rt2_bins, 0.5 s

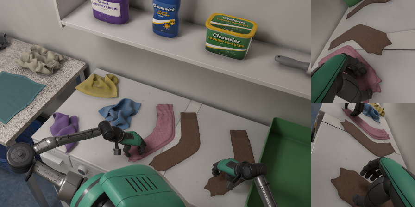R 529 -64 901, 0 1 -100, 19 98 1, 49, tips 15 15 124, 21 78 126, 4 79 125, -12 79 121, -27 81 109. L 398 310 868, 1 0 -100, -87 49 -1, 38, tips 15 -21 125, 21 -73 125, 4 -73 125, -13 -74 122, -27 -76 109. Base. Camera -160 -311 2066, 52 46 -72, 67 -74 0

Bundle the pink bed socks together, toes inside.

0 128 128 128 128 128 128 125 128 128 128 128 128 128 128 128 128 128 128 128 128 128 128 128 128 126 128 128 128 158 128 128 128 128 128 128 127 129 128 128 129 128 128 129 128 128 128 128
